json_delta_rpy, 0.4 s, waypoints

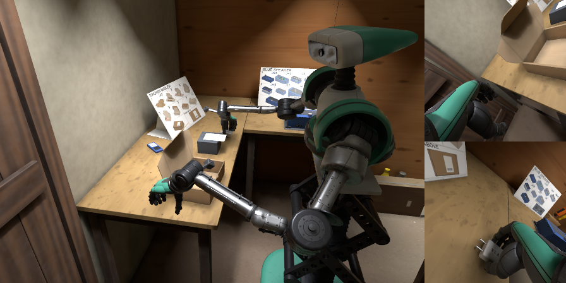R 495 -527 840, -1 -5 -100, -18 -98 5, 38, tips 15 15 125, 21 68 126, 4 68 125, -12 67 122, -27 58 109. L 556 283 951, 8 -4 -100, -85 52 -9, 59, tips 15 -10 124, 21 -84 125, 4 -84 125, -13 -84 122, -28 -86 109. Base. Camera 262 979 1572, 18 -87 -46, -98 -20 -1

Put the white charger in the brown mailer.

{"right": {"position": {"x": 0.1, "y": 0.1, "z": 50.7}, "rotation": {"roll": 0.0, "pitch": 0.1, "yaw": 0.0}, "grip": 0.22, "thumb": {"thumb_x": 1.0, "thumb_y": 18.0, "thumb_z": -3.0}, "index": {"index_x": -0.9, "index_y": -7.1, "index_z": -2.4}, "middle": {"middle_x": 0.0, "middle_y": -5.3, "middle_z": -1.3}, "ring": {"ring_x": -0.1, "ring_y": -2.1, "ring_z": -1.3}, "little": {"little_x": 0.1, "little_y": 6.5, "little_z": -0.1}}, "left": {"position": {"x": -0.2, "y": 0.1, "z": 0.1}, "grip": 0.62, "thumb": {"thumb_x": 0.1, "thumb_y": -0.2, "thumb_z": 0.4}, "index": {"index_x": -0.2, "index_y": 0.1, "index_z": -0.1}, "middle": {"middle_x": 0.0, "middle_y": -0.2, "middle_z": -0.1}, "little": {"little_x": 0.0, "little_y": 0.1, "little_z": 0.0}}, "base": {"forward": 0.0, "left": -0.1, "turn_left": 0.0}}
